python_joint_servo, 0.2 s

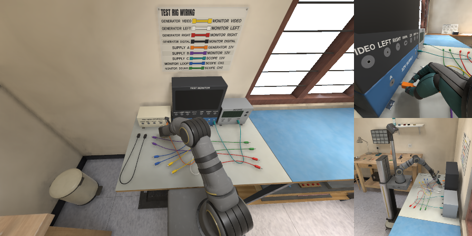R joints -19 52 10 90 97 -61 13, 593 94 54, 71 -2 -71, -4 -100 0, 0, tips 13 31 104, 14 51 105, 5 38 53. Torso joints 563. Base. Head -3 45. Camera 21 155 718, 71 -4 -71, -5 -100 0
arm.servo_j([-0.337, 0.907, 0.179, 1.576, 1.691, -1.060, 0.231])
arm.gripper.move(0.000)
arm.move_thumb(0.013, 0.031, 0.104)
arm.move_index(0.014, 0.051, 0.105)
arm.move_middle(0.005, 0.038, 0.053)
torso.move(0.563)
base.move(0.000, 0.000, 0.000)
head.move(-0.053, 0.784)

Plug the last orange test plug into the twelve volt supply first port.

arm.servo_j([-0.333, 0.929, 0.176, 1.541, 1.687, -1.054, 0.218])
arm.move_thumb(0.014, 0.037, 0.102)
arm.move_index(0.014, 0.044, 0.102)
head.move(-0.055, 0.784)
